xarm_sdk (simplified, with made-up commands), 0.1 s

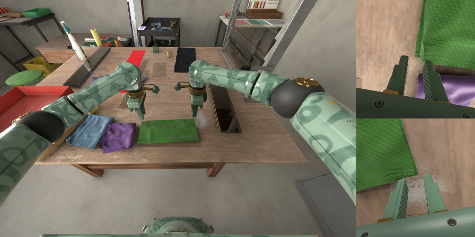R 596 -78 53, -6 0 -100, 100 0 -6, 25. L 578 176 55, -5 0 -100, -100 0 5, 23. Base. Head 0 50. Camera 182 1 498, 64 0 -77, 0 -100 0
right.set_servo_cartesian([596.3, -78.4, 53.1, -176.5, 0.0, 90.1])
right.set_gripper_position(192)
left.set_servo_cartesian([577.8, 175.9, 54.7, 177.4, -0.1, -90.2])
left.set_gripper_position(181)
base.move(0.0, 0.0, 0.0)
head.move(0.1, 50.0)

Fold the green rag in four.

right.set_servo_cartesian([588.6, -83.4, 72.4, -178.0, 0.0, 90.1])
left.set_servo_cartesian([572.1, 177.9, 74.0, 178.9, -0.1, -90.2])
left.set_gripper_position(204)
